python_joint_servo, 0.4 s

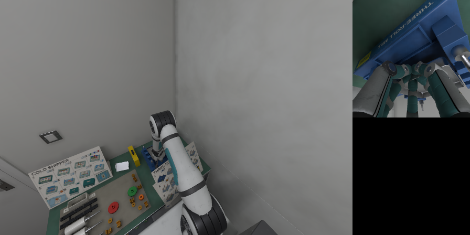R joints 6 56 106 62 -8 -67, 632 -88 104, 37 -16 -92, 93 0 37, 15, tips 0 -11 145, 10 -3 146, 9 15 147, -8 17 148, -8 -2 149. Torso joints 872. Base. Camera 16 138 1033, 67 -44 -60, -55 -83 0
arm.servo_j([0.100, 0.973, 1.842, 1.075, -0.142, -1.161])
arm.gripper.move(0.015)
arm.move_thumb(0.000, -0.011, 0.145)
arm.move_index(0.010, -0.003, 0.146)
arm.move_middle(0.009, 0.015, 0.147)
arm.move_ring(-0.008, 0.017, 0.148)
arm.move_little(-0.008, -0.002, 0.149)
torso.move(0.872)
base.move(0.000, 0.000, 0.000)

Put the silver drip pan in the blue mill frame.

arm.servo_j([0.100, 1.034, 1.806, 0.907, -0.160, -0.990])
arm.gripper.move(0.000)
arm.move_thumb(0.000, -0.008, 0.144)
arm.move_index(0.008, 0.002, 0.145)
arm.move_middle(0.007, 0.009, 0.145)
arm.move_ring(-0.006, 0.009, 0.145)
arm.move_little(-0.003, 0.003, 0.145)
